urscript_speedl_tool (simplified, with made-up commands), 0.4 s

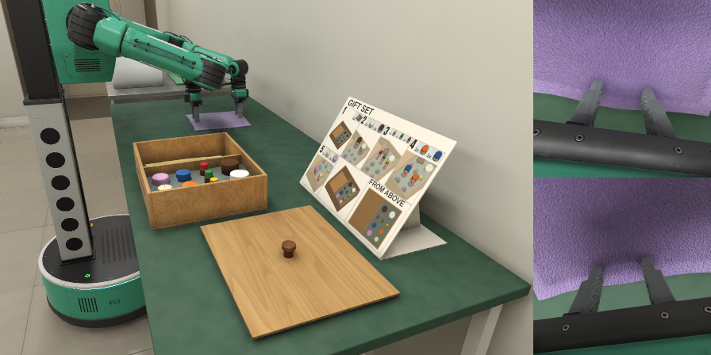R -312 522 1746, 0 100 0, 33 0 -94, 46. L -124 520 1812, -1 100 0, -32 0 95, 46. Base. Camera 544, 1 42 91, 100 -1 0

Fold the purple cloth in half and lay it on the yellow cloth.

right: speedl(in_tool([-0.001, 0.001, 0.009, 0.00, 0.00, 0.00]), a=5)
right: rq_move(148)
left: speedl(in_tool([0.001, -0.001, 0.010, 0.00, 0.00, 0.00]), a=5)
left: rq_move(148)
set_base([0.000, 0.000, 0.000])
